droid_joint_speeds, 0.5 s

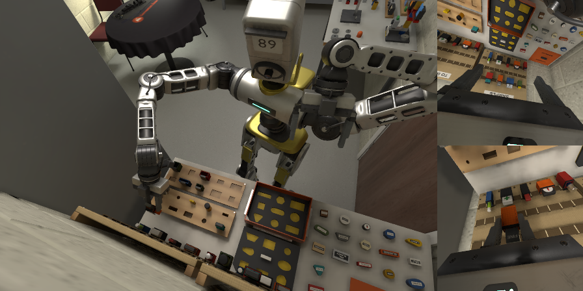R joints 109 28 -105 81 -90 62 -143, 604 -106 259, 47 15 -87, -32 95 0, 33. L joints 27 134 49 131 -37 97 -100, 198 227 467, 49 21 -85, -40 92 0, 110. Torso joints 465. Base. Camera 565 285 969, -33 -43 -84, -64 76 -13

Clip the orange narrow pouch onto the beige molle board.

[0.00, -0.52, 0.15, -0.86, 0.21, 0.19, -0.38, 0.76, 0.00, 0.00, 0.00, 0.00, 0.00, 0.00, 0.00, 0.00, 0.000, 0.000, 0.000, 0.000]
